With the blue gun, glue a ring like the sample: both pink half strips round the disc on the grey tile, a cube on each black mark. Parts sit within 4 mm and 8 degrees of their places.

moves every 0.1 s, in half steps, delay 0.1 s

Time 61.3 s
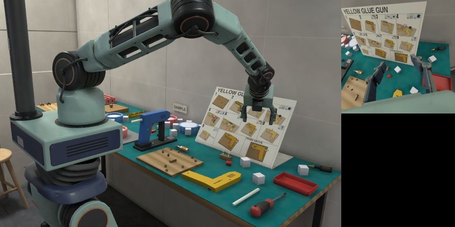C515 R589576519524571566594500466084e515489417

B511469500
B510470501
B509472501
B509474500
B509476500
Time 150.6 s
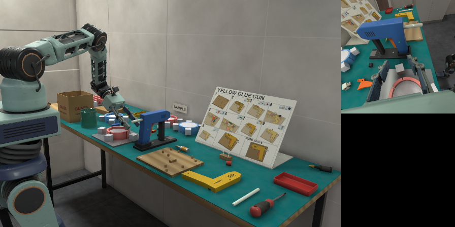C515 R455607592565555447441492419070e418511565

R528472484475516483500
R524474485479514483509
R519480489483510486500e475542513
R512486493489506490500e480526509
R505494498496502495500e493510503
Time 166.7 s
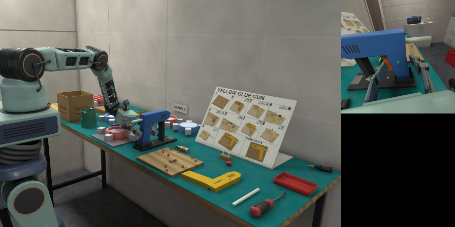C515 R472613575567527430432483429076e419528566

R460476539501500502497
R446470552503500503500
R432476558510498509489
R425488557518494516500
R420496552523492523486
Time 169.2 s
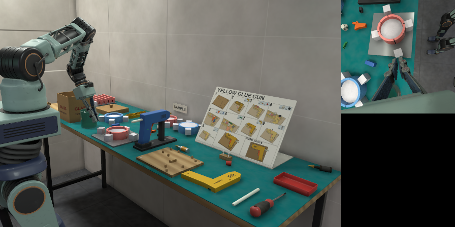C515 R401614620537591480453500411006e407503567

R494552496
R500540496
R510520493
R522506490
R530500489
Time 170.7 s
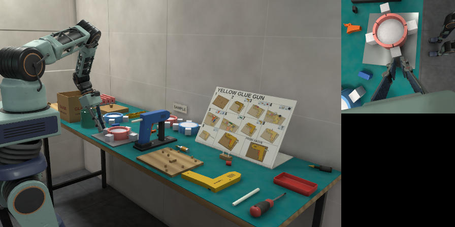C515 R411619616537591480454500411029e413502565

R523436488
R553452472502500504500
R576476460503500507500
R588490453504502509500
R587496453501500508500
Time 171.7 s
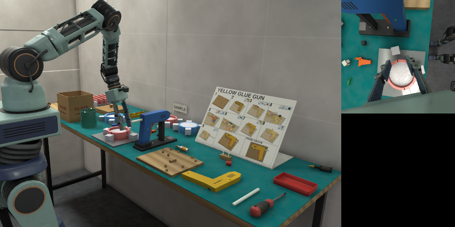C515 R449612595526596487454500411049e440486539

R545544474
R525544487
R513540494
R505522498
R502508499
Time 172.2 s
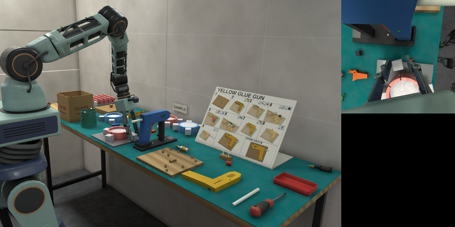C515 R456622591524596487454499411049e445492539

R500500500
R500500500500500500476
hold
hold
hold
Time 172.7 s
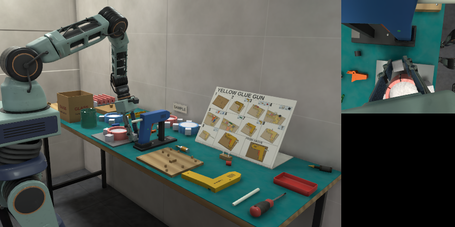C515 R456622591524596487454500411030e445492539

hold
hold
hold
hold
R492500508500500500497
R483502516500500500496
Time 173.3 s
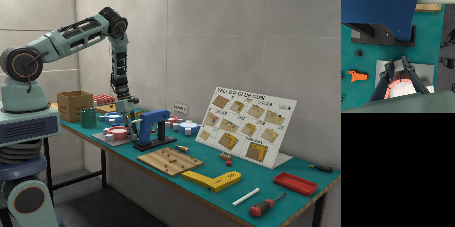C515 R456622591524596487454500411026e444492539

R481502517500500500508
R482502514500500500490
R487502510500500500510
R490500507501500502490
R495500502503500501497
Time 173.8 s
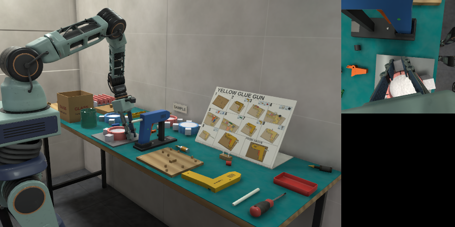C515 R452622595524596487454499411030e443493542

R500500500502500499495
hold
hold
hold
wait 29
R504500498
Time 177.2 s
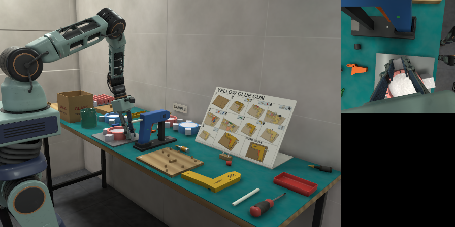C515 R451622595524596487454500411026e442493542

R507500495
R510500493
R509500496
R505500498
hold
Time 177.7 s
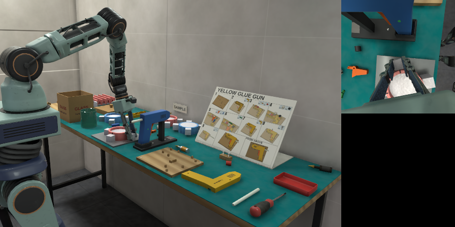C515 R453622594524596488454500411026e443493541

hold
hold
R500500500500500500520
hold
hold
hold
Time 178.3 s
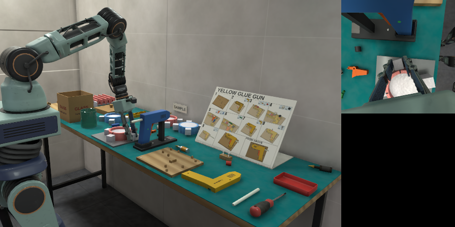C515 R453622594524596488454500411046e443493541

hold
hold
R500488500
R498466501
R488448503499498498505
R474438505498492495500e480462494
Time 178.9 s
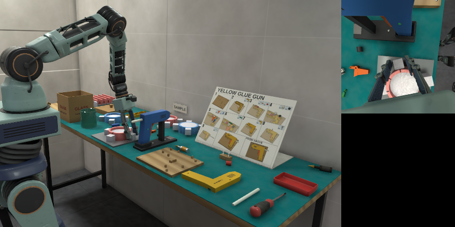C515 R453617594525596488454501411046e442488539

R452446510495486489513
R429466513495480483500
R414482518495476478516
R410486520494474476500
R412484519495474478517
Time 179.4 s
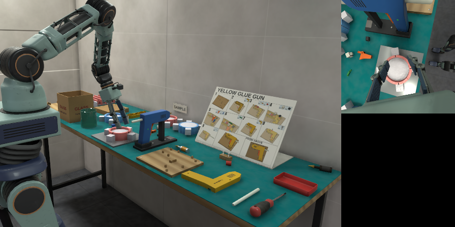C515 R436607598540591490470503405072e426481547

R411484517495474478500
R413484516495474478516
R416486517493476479500e432512539
R428488514495480483510
R442490512496484486500
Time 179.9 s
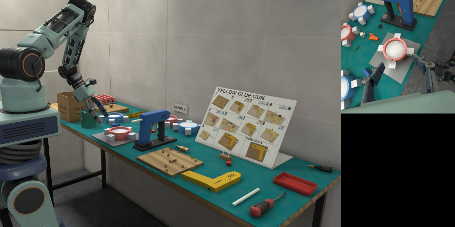C515 R412602602560580497494501400096e407482558

R464494507498488490500
R486498502
hold
hold
hold
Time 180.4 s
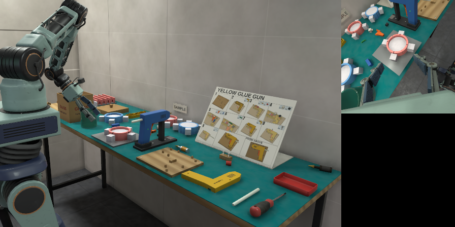C515 R406601603565576501501500400100e402483560

R498500501
hold
hold
hold
hold
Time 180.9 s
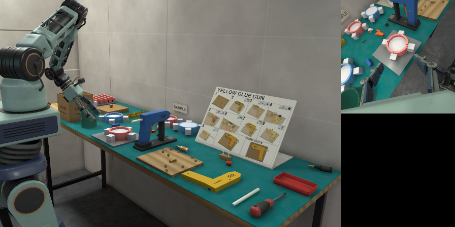C515 R406601603564576501501500400100e402483560

hold
hold
hold
hold
hold
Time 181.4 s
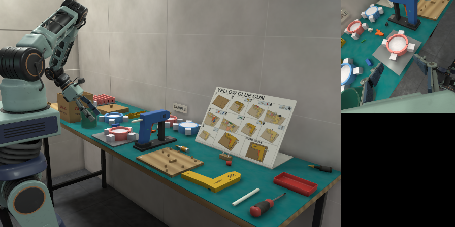C515 R406601603564576501501500400100e402483560

done
